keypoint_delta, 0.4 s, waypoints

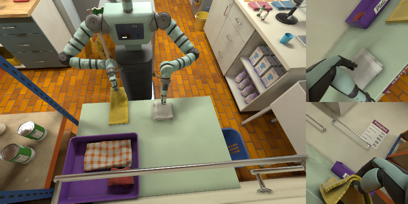R -238 781 550, 27 67 -69, 5 -73 -69, 1, tips 12 33 103, 14 47 104, 4 46 104. L 75 805 507, 0 100 5, -1 -5 100, 81, tips 13 10 104, 18 -87 105, 3 -89 105. Base. Camera 1716, 1 86 50, 100 -1 0

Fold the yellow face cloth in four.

R501481492498509511498518516t505523488i503484492m500494497 L500500500t500500500i500499500m500500500 B500500500
